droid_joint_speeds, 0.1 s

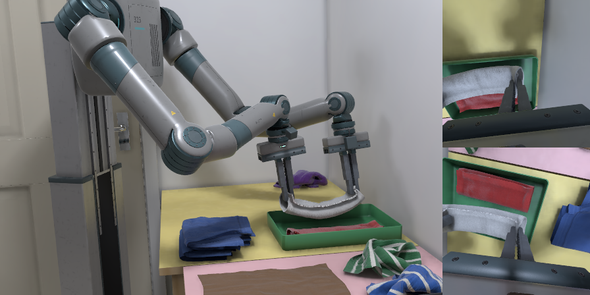R joints 40 10 -63 97 36 -99 -53, 534 25 869, 11 6 -99, -86 -49 -13, 6. L joints 36 2 -17 74 17 -97 -43, 708 126 867, 16 -13 -98, 87 49 7, 7. Torso joints 866. Base. Camera 827 -1375 1267, -33 93 -17, 95 32 -5

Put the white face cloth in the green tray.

[-0.05, -0.15, -0.05, -0.34, -0.18, 0.15, 0.15, 0.95, 0.05, 0.02, -0.02, -0.36, 0.12, 0.32, -0.31, 0.95, 0.000, 0.000, 0.000, 0.00]
